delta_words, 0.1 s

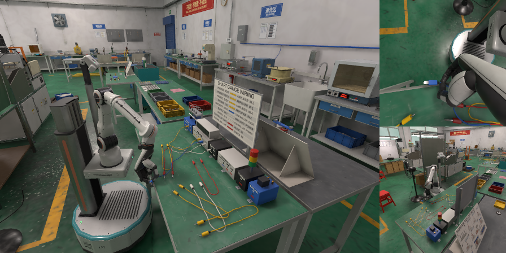R -203 726 827, 52 78 -35, -79 59 13, 0, tips 25 56 154, 27 72 157, 9 64 89, -14 61 79, -31 59 72. Base. Camera 1554, 0 42 91, 100 0 0

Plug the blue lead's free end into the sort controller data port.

R down 11 away 2 ccw 1 tipright 2t501512494i503488493m500500501r500500499l501500501 B500500500
